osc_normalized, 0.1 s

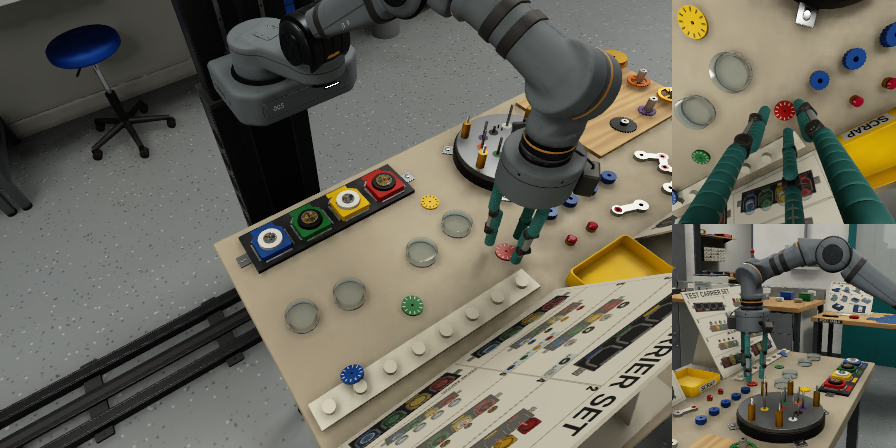R 660 140 31, -2 1 -100, -18 98 1, 42. Base. Camera 906 -279 616, -58 27 -77, 51 86 -8

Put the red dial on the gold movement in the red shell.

[0.000, 0.000, 0.000, 0.000, 0.000, 0.000, 0.35, 0.000, 0.000, 0.000]
